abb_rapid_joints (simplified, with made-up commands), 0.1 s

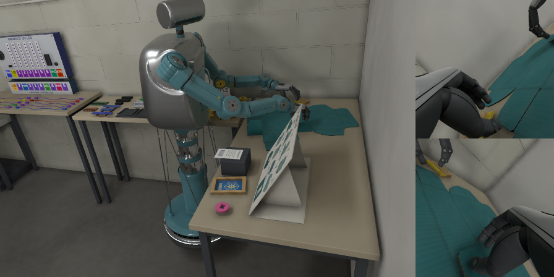R joints 50 -2 -50 50 32 -30 0, 620 53 33, 23 19 -95, 76 58 30, 28, tips 15 26 124, 21 69 126, 4 70 125. L joints 23 23 3 66 86 -39 -73, 601 327 35, 51 -24 -83, -75 35 -56, 30, tips 15 -25 125, 21 -70 126, 4 -70 125. Torso joints 345. Base. Camera 462 -1526 811, -19 86 -47, 98 16 -12
T_ROB_R: MoveAbsJ [49.7,-1.5,-49.9,50.1,32.0,-29.5,-0.3], v10, fine, tool0;
T_ROB_R: g_MoveTo 28.3;
T_ROB_R: Set_thumb [15.1,25.9,124.1];
T_ROB_R: Set_index [21.5,68.9,125.6];
T_ROB_R: Set_middle [4.0,69.6,125.2];
T_ROB_L: MoveAbsJ [22.6,22.7,2.7,65.6,85.9,-38.5,-72.7], v10, fine, tool0;
T_ROB_L: g_MoveTo 30.0;
T_ROB_L: Set_thumb [15.4,-24.6,124.6];
T_ROB_L: Set_index [21.0,-69.7,125.6];
T_ROB_L: Set_middle [3.9,-69.5,125.1];
Set_torso [344.8];
Set_base [0.0,0.0,0.0];

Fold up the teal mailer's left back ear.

T_ROB_R: MoveAbsJ [49.4,-1.4,-50.1,49.1,32.3,-28.7,-0.9], v80, fine, tool0;
T_ROB_R: g_MoveTo 40.2;
T_ROB_R: Set_thumb [10.2,13.9,125.1];
T_ROB_R: Set_middle [4.0,69.2,125.4];
T_ROB_L: MoveAbsJ [21.8,21.5,2.5,66.0,84.1,-35.5,-71.6], v50, fine, tool0;
T_ROB_L: g_MoveTo 30.2;
T_ROB_L: Set_thumb [15.5,-24.3,124.7];
T_ROB_L: Set_index [20.9,-69.6,125.6];
Set_base [0.0,-0.1,0.0];
